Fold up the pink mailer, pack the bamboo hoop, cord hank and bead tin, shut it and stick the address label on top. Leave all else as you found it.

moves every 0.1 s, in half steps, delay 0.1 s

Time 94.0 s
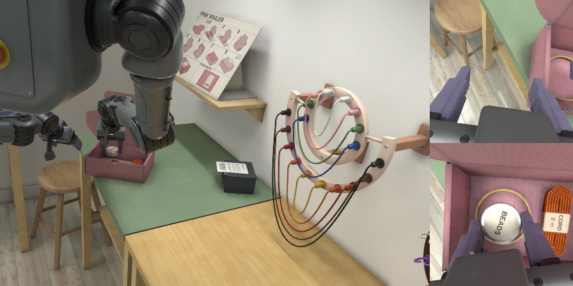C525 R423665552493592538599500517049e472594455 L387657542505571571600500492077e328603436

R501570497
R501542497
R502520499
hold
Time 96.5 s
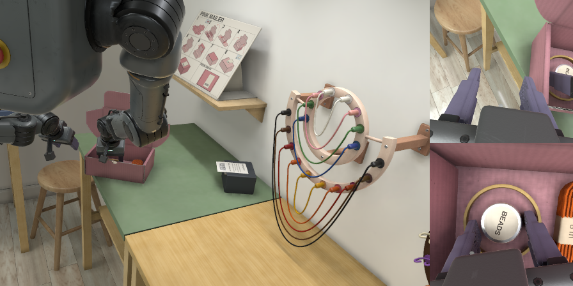C525 R423678552493592538599500517057e467591459 L387657542505571571600500492053e328603436

R506428469e552530458
R512412462
R514412461502496499500 L500500500500500500497
R531422461511486495500
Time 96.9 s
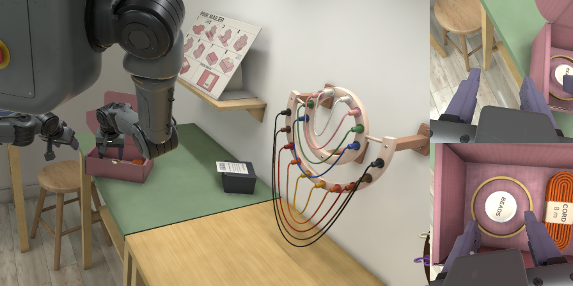C525 R424665547493592539599500517057e476597451 L387657542506571571600500492053e328603435

R552436458523478492500
R569448458530470489500 L504500498
R573454456534466488500 L510500502498500501500
R573456458535464490500 L539504520486500502500
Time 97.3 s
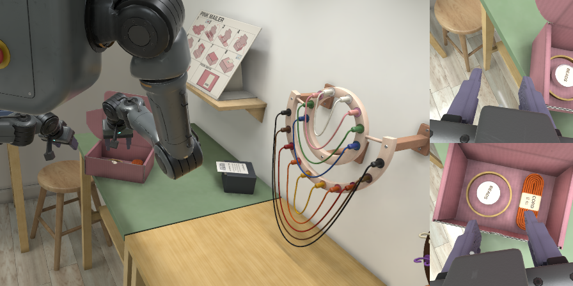C525 R434649538491586551594491532057e494600439 L387657542506571571600500492050e328603435

R569456462536462487500 L575508538475500502500
R558454482538462482500 L588516543470500502500
R539458501539464479500 L573530538473502503500
R515462520539466475500 L537552526486502502500
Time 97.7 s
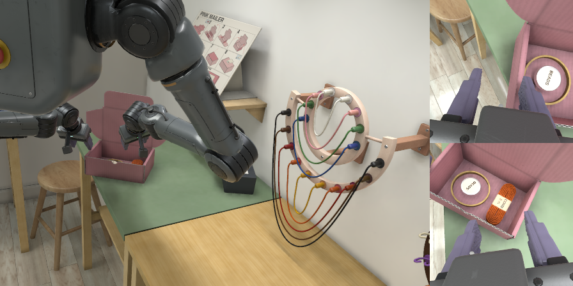C525 R449639530483571569580470551057e522590429 L401659549505581559600500492050e343604446

R500464535540468472500 L511566511496500500500
R489466546539470470500 L498546501
R484468555539472468500 L499514498
R479466559539472468500 L498500501
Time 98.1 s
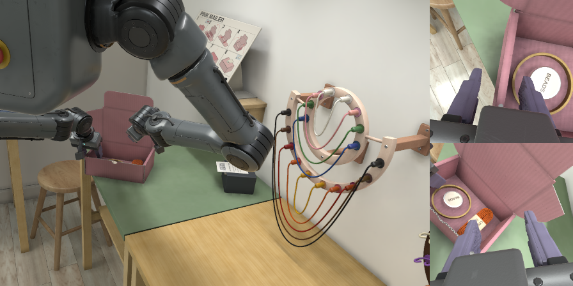C525 R450631537477552582557439555057e528584432 L406670552504585553600500492050e353603451

R479468557539472468500
R479468557541472468500
R478468555541472468500
R478468555539472468500
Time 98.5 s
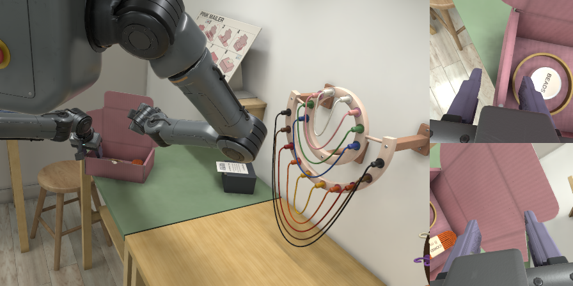C525 R446624550468533589527413541057e525584440 L406670552504585553600500492050e353603451

R478470551536474472500
R487482530523484482500
R497494508
hold
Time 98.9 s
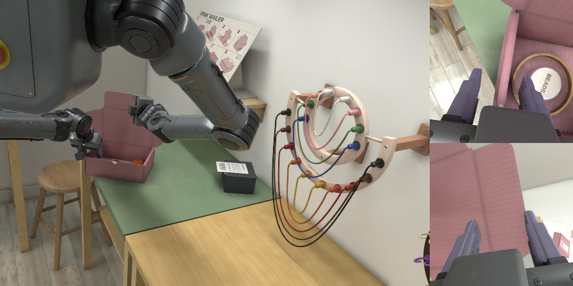C525 R441618560457518589502402521057e522581448 L406670552504585553600500492050e353603451

hold
R500500500500500500537 L501500502500500500460
L500500500500500500460
L500500500500500500460
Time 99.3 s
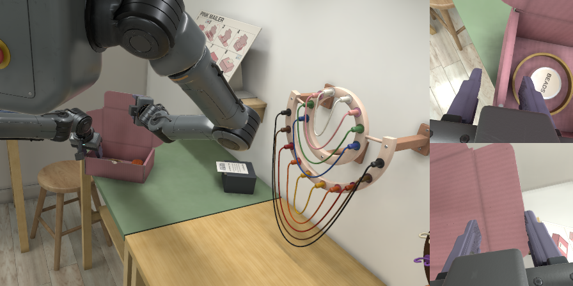C525 R442618560457518589502402520057e522581448 L406670552504585553600500492050e353603451

hold
hold
L500500500500500500465
hold
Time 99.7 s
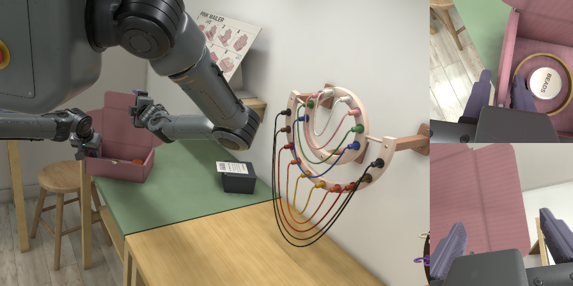C525 R441618560457518589502402521094e522581448 L406670552504585553600500492021e353603451

hold
hold
hold
R500502504
R502510525
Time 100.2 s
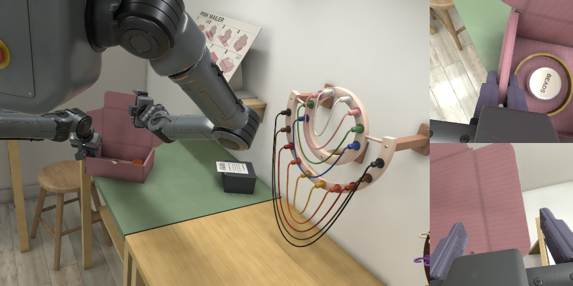C525 R442618560457518589502402521094e522581448 L406670552504585553600500492013e353603451

R504516546
R505520542
R503522523
R499516494e498500501
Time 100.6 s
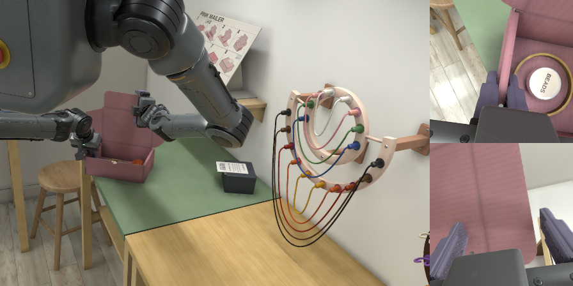C525 R442621567457518589502402520094e518582451 L406670552505585553600500491013e353603451

R497510468e512500488
R497510451
R496516445
R496528441
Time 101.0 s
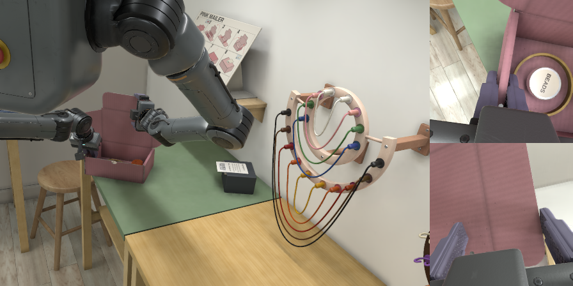C525 R442623563457517589502402520094e519583449 L406670552504585553600500492013e353603451

R496544441
R497566451
R499588468
R501582493
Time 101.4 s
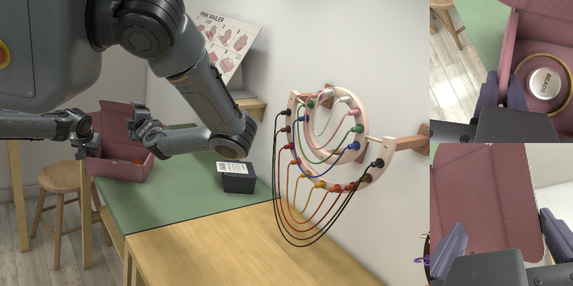C525 R441629552457515589502402518094e520586443 L406670552504585553600500491013e353603451

R501570513
R502562525
R504550529 L500500500
R502526521
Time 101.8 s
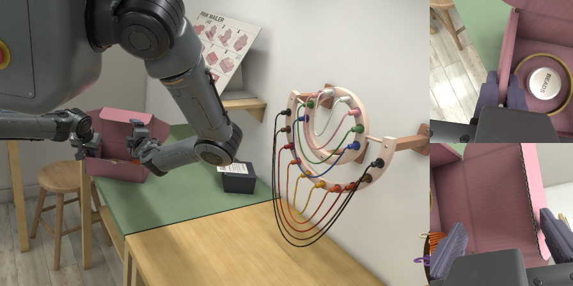C525 R441645553457517589502402519094e512591444 L406670552504585553600500492013e353604451

R501510506
hold
R500498496
R498472486
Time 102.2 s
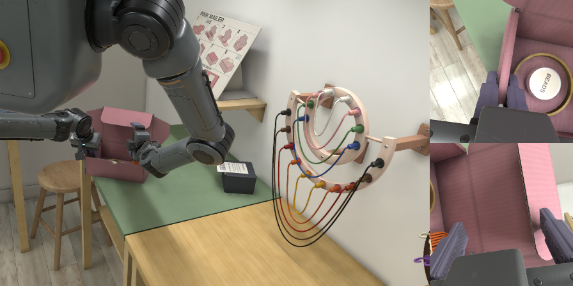C525 R441648556457517589502402520094e509592445 L406670552504585553600500492013e353603451

R498444475
R500432463e556474485
R497436458
R497460473
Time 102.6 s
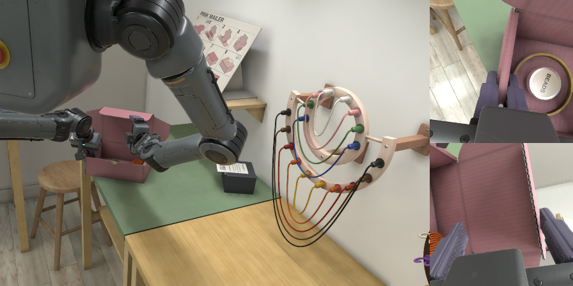C525 R441638550458518589502402521094e517588442 L406670552504585553600500492013e353603451

hold
hold
hold
hold
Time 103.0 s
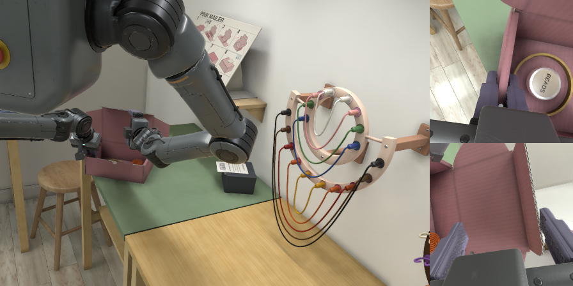C525 R441633547457518589502402521094e521586441 L406670552505585553600500492013e353603451

R524500494500500500460 L500500500500500500527
R550498490498500501460
R576500485496502502460
R589498488493504503500
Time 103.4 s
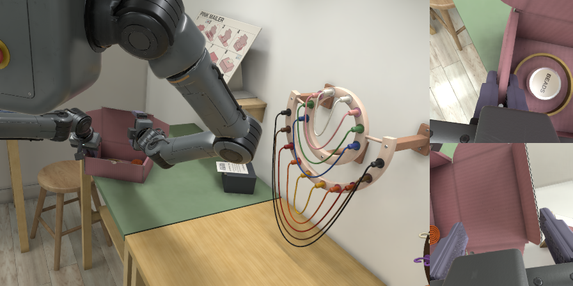C525 R446632546457518589502402521094e525585439 L405670552505585553600500492013e353603451

R579500506475506508500
R557498528459510515460
R541496541451512519469
R531500543447512518500e516458539 L498492501
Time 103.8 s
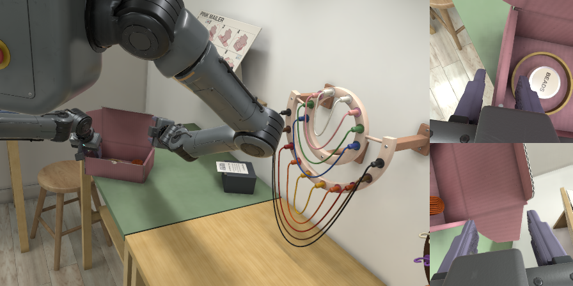C525 R462632547460531586510408538057e534577436 L406670552505585553600500492040e353603451

R529500542445514519500 L498456490500502500500
R530498539445514519500 L496420486500508500500
R526500537443512520500 L488412492503526503500
R525498539443512520500 L480420504506544504500
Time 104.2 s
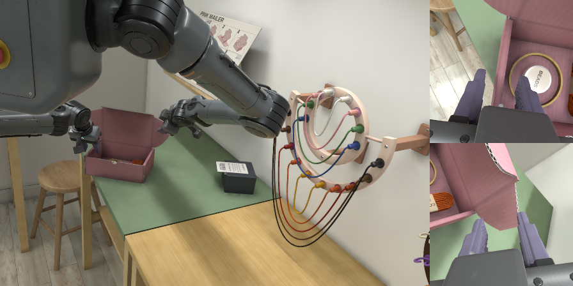C525 R470632556462558572528433569040e536569445 L406661551506585553599500489040e349604449

R525496539444512517500 L473430514509554505500
R523500534446512516500 L473438518510558504500e503504486
R508514523460510513500 L475442517510558504500e517500504
R488532514477504508500 L474446520510558504500e528494525
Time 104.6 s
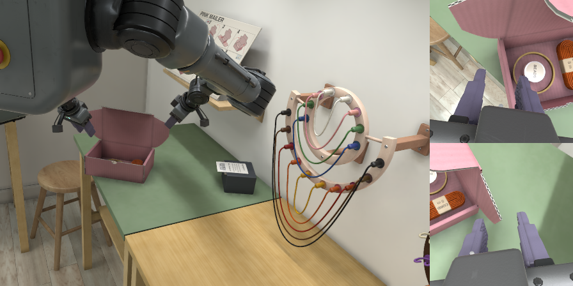C525 R475631565457577547543471585040e527563462 L400645553524581553588505452040e346605444

R476546504488502503500 L474454531509560505500e525482563
R476544504 L477462549507560506500
R484528504 L480470571506558508500
L485484582506556508500
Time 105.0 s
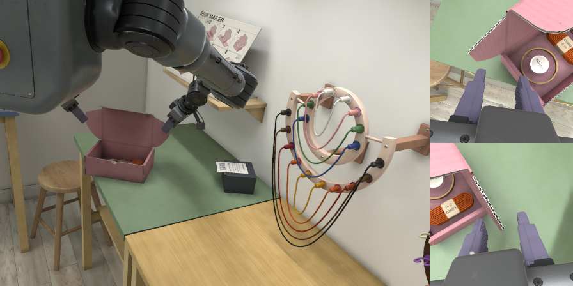C525 R471640567455580540546483587040e518563469 L395634560542579544558513420040e350601457

R502500499 L499504564502540506500
L512526534502522504500
L524544510501510502500
L523546499
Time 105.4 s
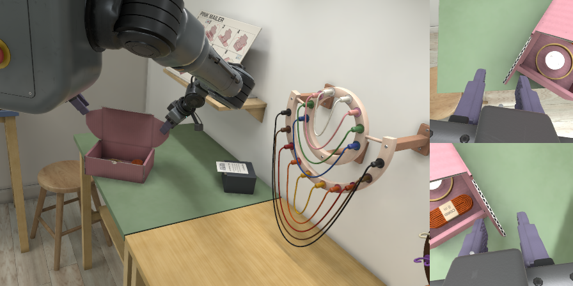C525 R471641567456580540546482587040e518564469 L394635574551580532530518406040e346589478

L514528498
hold
hold
L500500500
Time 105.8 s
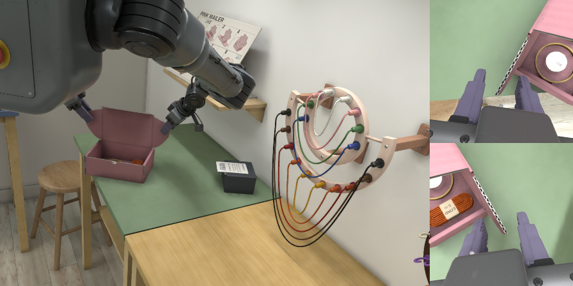C525 R471641567456580540546482587040e518564469 L397641574551580531529518406040e347589478

hold
hold
L502500499
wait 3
R498502490500498500460 L500502489500500500460
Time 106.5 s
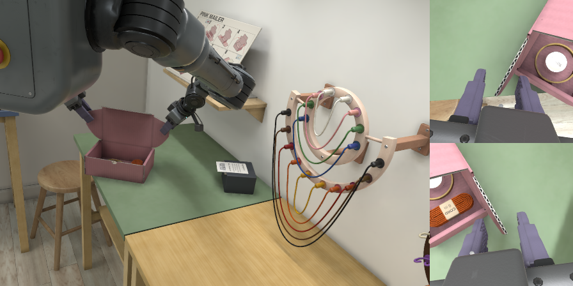C525 R471641567456580540546482587040e518564469 L398641574551580531529518406040e348589477

R494504476 L501504476500498500500
R492506466 L500506465
R491506465 L501506461
R492504471 L498506466
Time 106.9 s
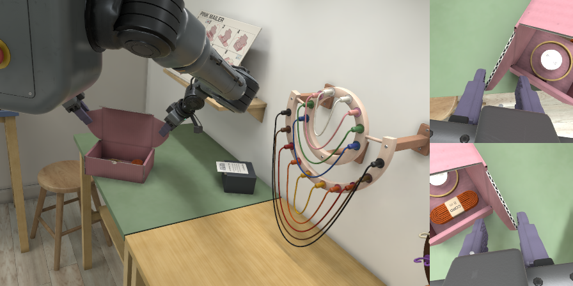C525 R470641562456580539545482587033e521565466 L398641569550580532530519406036e347592473

R492504475501502502500 L500504474499498498500
R492504482502520504500 L503504481498480496500
R490504482501540508500 L509506481499460494500e520538429
R487504479500548511500 L515506478500452489500
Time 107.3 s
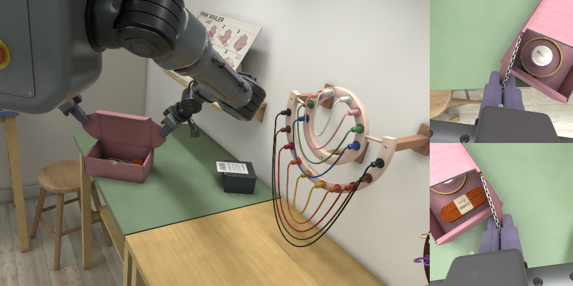C525 R468642557457580543551482584006e525568460 L397642563549580535536518408006e347597465

R484504483500548511500e508528462 L516506480500452489500
R480502489500548511500e500528470 L515502485501452491500
R478502490500550511500e491530473 L518502486501450491500
R478502490502548510500 L520502485500450489500
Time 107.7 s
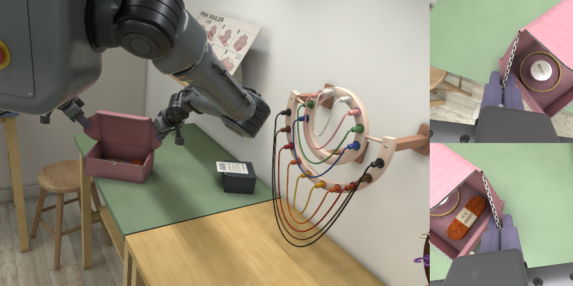C525 R466643553470577556579487560005e527575451 L400643559539577551568513428006e350604449

R477502492502548510500 L521502487500452489500
R476502495502550510500 L522502491501452491500
R474500496502550510500 L523502492501452491500
R475500498500548511500 L523500492501452491500
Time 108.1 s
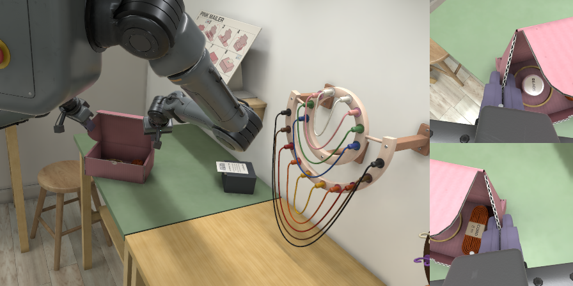C525 R461644551488575565596493526005e522582447 L404644556523575562590507458006e350606441

R478502499502546510500 L522502495501452491500
R481506495509540507500e475508513 L518506492507460491500
R483512490518530506500 L512510488516470491500
R487520486525516502500 L506516484525484493500
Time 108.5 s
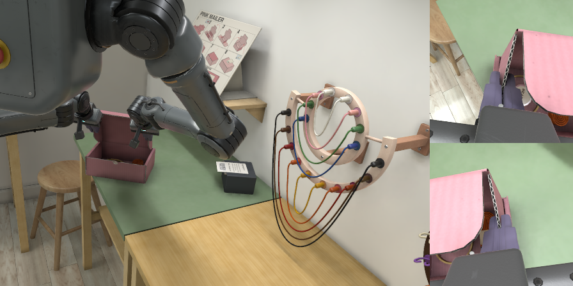C525 R457644551506572569600500492002e514587448 L408644555506572569600500491006e353605445

R494524481530504498500 L503522481532496497500
R498528479533496495500 L498524481535502500500
R501528482532494493500 L497526482535504500500
R500528485532494493500e470512511 L496526484533506501500
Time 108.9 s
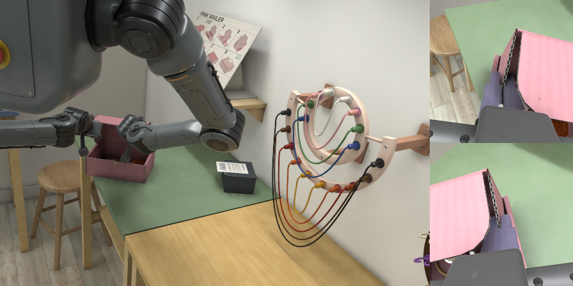C525 R455648547510555583599504486002e514585451 L409648551504555583600498497006e352606439

R501528487532496493500 L496526486533506501500
R502528488531496491500 L495528489533506501500
R502526488531496491500 L497526488531506502500
R499516494519498494500 L499516492518504501500
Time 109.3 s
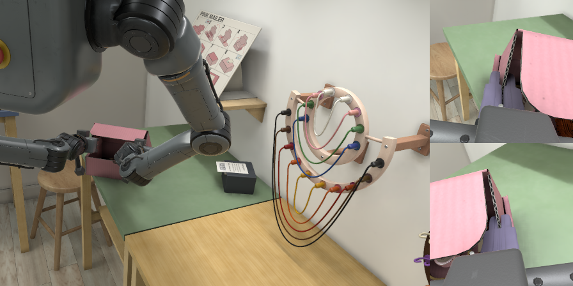C525 R456654544508532594600502491002e506589451 L408654548507532594600499492006e350607436

R501504497505500496500
L501500502500500500500
hold
R501500502
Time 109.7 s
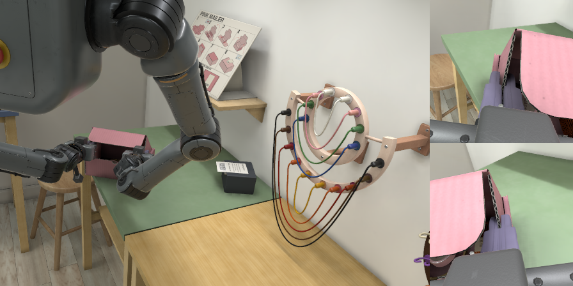C525 R456656543507524597600500492002e502592450 L407656547509524597600500491006e351607435

R501500502500500500540
R501500502500502500540
R501500502502502499540
R500500500502500499540
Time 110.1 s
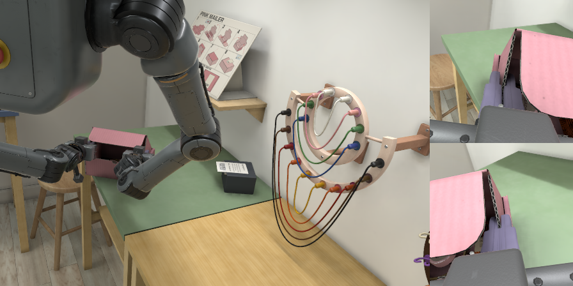C525 R456656543507524597600500492002e502592450 L407656547509524597600501491006e351607435

R500500500499500498540
R500500500499502498539
hold
hold
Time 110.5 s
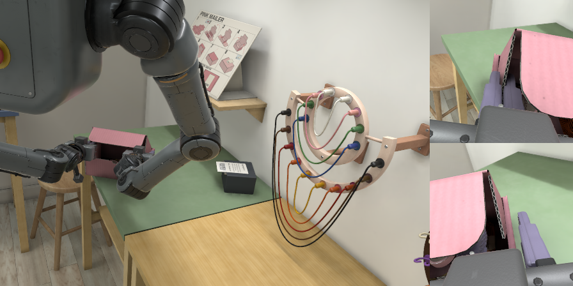C525 R456656543508524597600499492049e502592450 L407656547509524597600501491006e351607435

R499498494
R500488459e521496493
R505482426494498496500
R537484434477492486500
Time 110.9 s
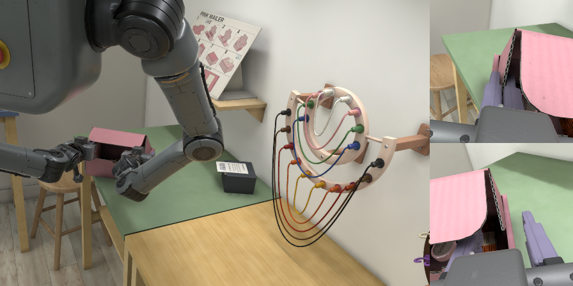C525 R456654537508525597600499492052e504592449 L407656548509524597600501491006e351607435

R563484460461486475500
R555472485458480468500e609414506
R527462497460476467500
R506460504463474470500
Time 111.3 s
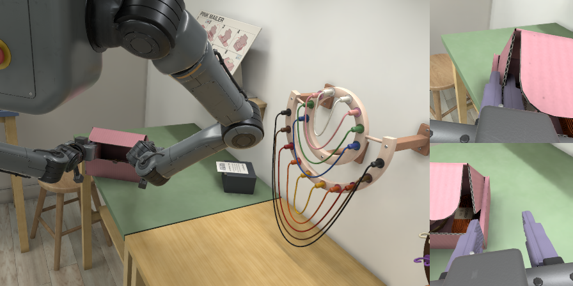C525 R466649529504549587598479507052e525579447 L408656547509524597600500491006e351607435

R499462507467476473500
R495462509469476474500
R492466508473476477500
R494468507474478479500
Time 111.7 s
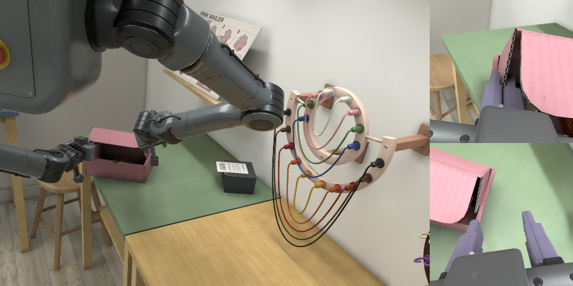C525 R465641531502568573588464531052e535567448 L408656547509524597600501491006e351607435

R489472509474474479500
R475476513473466477500
R462482514474460479500
R451490517472454481500
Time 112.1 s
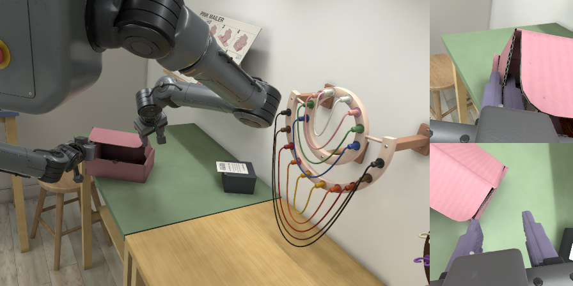C525 R461635533499581559571459557052e532568452 L408656547509524597600501491006e351607435

R442496518473450483500
R438498518476448484500
R433502516478448483500
R423508518479448481500
